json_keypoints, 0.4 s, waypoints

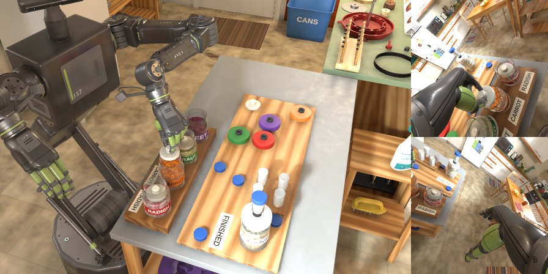R 359 -352 281, 0 0 -100, 100 0 0, 96, tips 15 -12 123, 21 106 124, 4 106 125, -13 107 122, -28 104 102. L 455 -34 179, 1 0 -100, -94 35 -1, 8, tips 16 -30 124, 16 -61 125, 7 -45 63, -10 -43 56, -22 -42 51. Base. Camera 1018 -668 991, -42 61 -68, 83 56 0
{"right": {"points": [359.2, -352.3, 400.8, 300.9, -352.0, 280.9, 416.9, -352.0, 280.6], "thumb": [14.9, -12.0, 123.1], "index": [21.1, 105.6, 124.2], "middle": [3.9, 106.3, 125.3], "ring": [-12.5, 106.7, 121.6], "little": [-28.2, 104.4, 102.2]}, "left": {"points": [454.7, -34.0, 298.8, 442.2, -29.5, 178.7, 468.8, -39.4, 178.9], "thumb": [15.7, -29.7, 124.1], "index": [16.2, -61.4, 125.4], "middle": [6.8, -44.9, 62.6], "ring": [-10.4, -43.4, 56.1], "little": [-22.0, -41.8, 50.9]}, "base": [0.0, 0.0, 0.000]}

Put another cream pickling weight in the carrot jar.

{"right": {"points": [359.3, -352.3, 400.7, 300.9, -352.0, 280.8, 416.9, -352.0, 280.5]}, "left": {"points": [455.7, -35.4, 267.2, 448.3, -32.5, 147.0, 467.1, -39.5, 147.3], "thumb": [17.0, -40.6, 121.1], "index": [17.3, -51.4, 122.3], "middle": [6.8, -45.1, 63.2], "ring": [-10.2, -42.8, 55.9], "little": [-21.5, -41.4, 51.5]}, "base": [-0.1, 0.0, 0.000]}
